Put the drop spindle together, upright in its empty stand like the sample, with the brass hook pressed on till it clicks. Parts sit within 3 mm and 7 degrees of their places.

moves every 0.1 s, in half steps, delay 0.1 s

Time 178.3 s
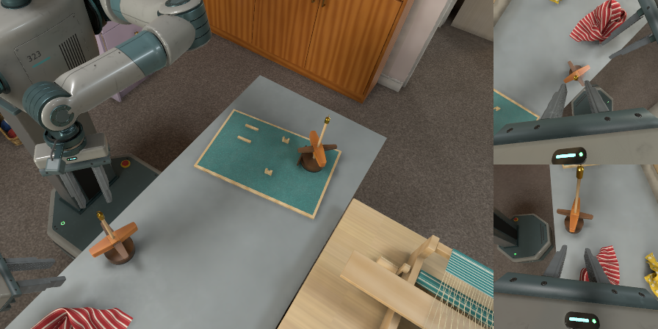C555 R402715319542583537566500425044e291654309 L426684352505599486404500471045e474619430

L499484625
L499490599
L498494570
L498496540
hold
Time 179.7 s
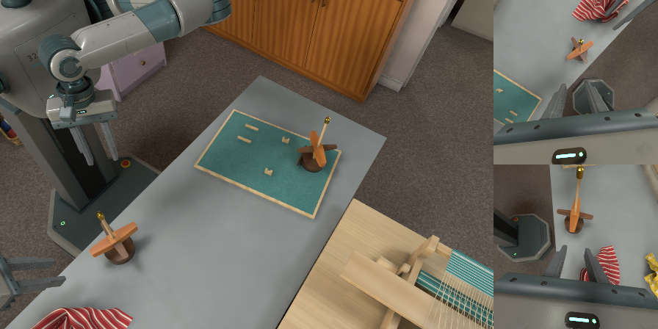C555 R402715319542583537566500425044e291654309 L426680376504599486404500471045e484614444

done
